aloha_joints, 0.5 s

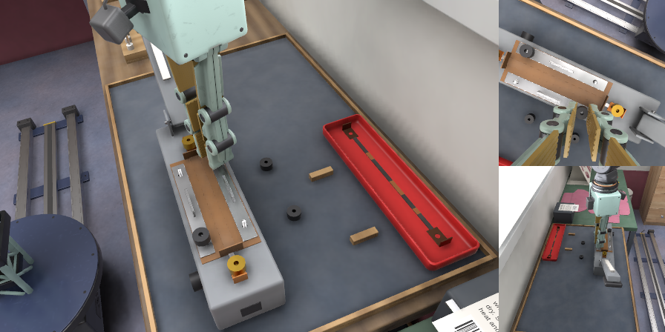R joints 34 41 114 0 24 129, 609 -391 889, 0 0 -100, -29 96 0, 17. Torso joints 150. Camera 562 -781 1245, 16 67 -72, 94 -34 -11
[0.593, 0.721, 1.994, -0.003, 0.426, 2.254, 0.10, 0.150]

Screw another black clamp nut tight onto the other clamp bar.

[0.592, 0.722, 1.994, -0.007, 0.426, 2.900, 0.16, 0.150]
